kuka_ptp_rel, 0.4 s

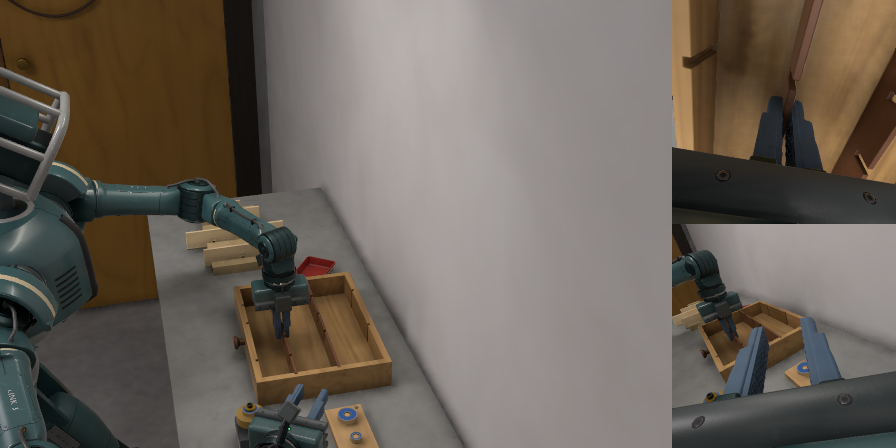R joints 59 71 -66 75 -4 63 -99, 542 -334 208, 42 91 0, 91 -42 0, 30. L joints 77 20 -79 81 76 -94 -24, 511 70 48, 0 0 -100, 99 12 0, 5. Torso joints 369. Base. Camera 477 -1400 1096, 9 87 -48, 99 -11 -1

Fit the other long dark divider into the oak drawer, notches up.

R: PTP_REL {A1 0.03, A2 -0.05, A3 -0.01, A4 -0.07, A5 -0.03, A6 0.02, A7 0.03}
L: PTP_REL {A1 -0.27, A2 -0.01, A3 -0.10, A4 -0.11, A5 -0.24, A6 0.30, A7 -0.06}
L: GRIP(18.2)
